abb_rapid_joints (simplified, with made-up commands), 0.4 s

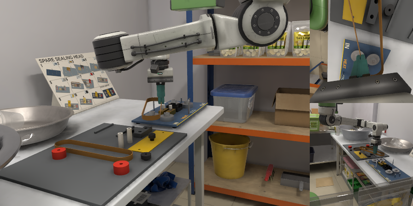R joints -27 81 89 107 -82 -94 -15, 705 -198 101, 0 0 -100, 91 42 0, 0. Torso joints 317. Base. Camera 206 779 348, 46 -86 -23, -88 -47 -4
MoveAbsJ [-26.6,81.0,89.0,106.9,-81.8,-93.6,-15.0], v10, fine, tool0;
g_MoveTo 0.4;
Set_torso [316.7];
Set_base [0.0,0.0,0.0];

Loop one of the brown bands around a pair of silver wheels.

MoveAbsJ [-9.1,81.2,88.5,97.3,-81.2,-92.6,-8.3], v300, fine, tool0;
g_MoveTo 0.3;
